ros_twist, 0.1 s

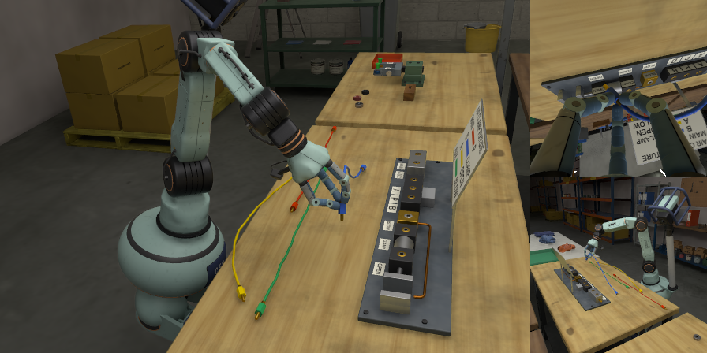R 460 -226 148, 55 13 -82, 49 75 45, 8, tips 0 -14 146, 10 4 146, -10 4 146. Base. Camera 639 -1170 706, -30 84 -46, 95 30 -8

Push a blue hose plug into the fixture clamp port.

twist: {linear: {x: 0.137, y: 0.043, z: -0.026}, angular: {x: 0.67, y: -0.14, z: -0.69}}
gripper: {position: 0.000}
thumb: {thumb_x: 0.000, thumb_y: 0.000, thumb_z: 0.000}
index: {index_x: 0.000, index_y: 0.000, index_z: 0.000}
middle: {middle_x: 0.000, middle_y: 0.000, middle_z: 0.000}
cmd_vel: {linear: {x: 0.000, y: 0.000}, angular: {z: 0.00}}
